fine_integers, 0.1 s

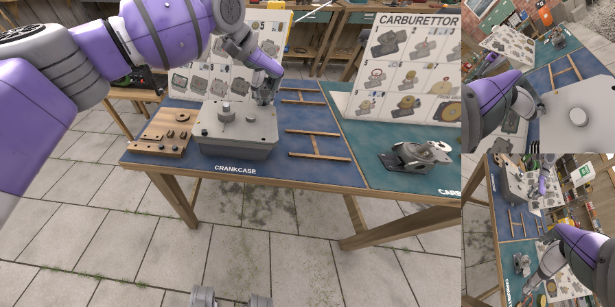R 348 -386 243, 27 -32 -91, 76 65 0, 96, tips 15 -12 123, 21 106 124, 4 106 125, -13 107 122. L 597 -35 104, 1 -4 -100, -29 96 -4, 2, tips 17 -34 124, 17 -57 126, 7 -45 63, -10 -42 56. Base. Camera 185 10 354, 63 8 -77, 13 -99 0
34758,-38572,24272,11518,24788,-2534,9600,1499,-1205,12306,2111,10566,12424,395,10633,12532,-1254,10669,12163,59703,-3464,10399,-4538,31009,-600,173,1691,-3425,12390,1663,-5704,12555,671,-4493,6287,-983,-4232,5601,0,0,0

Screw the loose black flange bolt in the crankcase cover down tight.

34798,-38558,24209,11519,24797,-2539,9600,1492,-1200,12307,2112,10562,12425,393,10631,12533,-1256,10666,12164,59839,-3477,10446,876,31426,-763,0,1625,-4926,11852,1848,-4145,11891,670,-4498,6281,-981,-4237,5591,8,7,2
